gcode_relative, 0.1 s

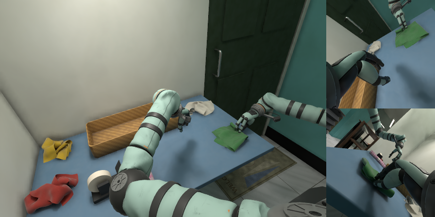R 525 -148 801, 0 56 -83, 0 83 56, 0, tips 13 30 105, 19 40 105, 4 41 105. L 580 124 902, -1 0 -100, -58 82 0, 32, tips 12 -17 104, 18 -61 105, 3 -62 105. Base. Camera 98 397 1370, 77 -30 -56, -42 -91 -8

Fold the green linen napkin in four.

T1 G91 G1 X0.3 Y-2.3 Z0.1 A-0.2 B-0.1 C0.0 S0.0
T1 M100 (thumb) -0.7 -6.7 3.0
T1 M100 (index) 1.1 6.2 2.5
T1 M100 (middle) -0.5 5.5 2.7
T2 G91 G1 X0.0 Y0.0 Z0.0 A0.0 B0.0 C0.0 S31.9
